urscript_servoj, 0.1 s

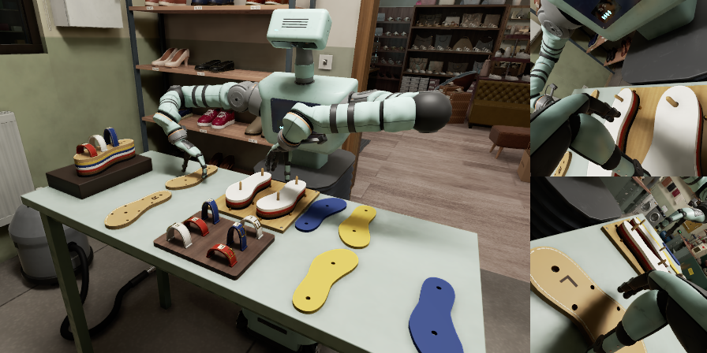R joints 9 86 -4 129 131 -73 -38, 348 -272 29, 4 1 -100, -1 100 1, 80, tips 13 -7 104, 17 86 105, 3 86 105. L joints 102 64 -83 128 137 -58 -35, 344 52 100, 5 -2 -100, 53 85 0, 79, tips 12 7 104, 18 -83 106, 3 -86 106. Torso joints 170. Base. Camera 1151 446 473, -81 -44 -40, -49 87 3
servoj([0.1621, 1.4947, -0.0712, 2.2480, 2.2909, -1.2738, -0.6623]) # right
rq_move(1) # right
set_thumb([0.013, -0.007, 0.104]) # right
set_index([0.017, 0.086, 0.105]) # right
set_middle([0.003, 0.086, 0.105]) # right
servoj([1.7786, 1.1183, -1.4426, 2.2253, 2.3887, -1.0179, -0.6025]) # left
rq_move(4) # left
set_thumb([0.012, 0.007, 0.104]) # left
set_index([0.018, -0.083, 0.106]) # left
set_middle([0.003, -0.086, 0.106]) # left
set_torso([0.170])
set_base([0.000, 0.000, 0.0000])

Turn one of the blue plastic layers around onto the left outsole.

set_thumb([0.013, -0.007, 0.105]) # right
servoj([1.7434, 1.1553, -1.4118, 2.2089, 2.5256, -1.1829, -0.7663]) # left
set_index([0.018, -0.086, 0.106]) # left
set_base([0.000, 0.000, 0.0002])
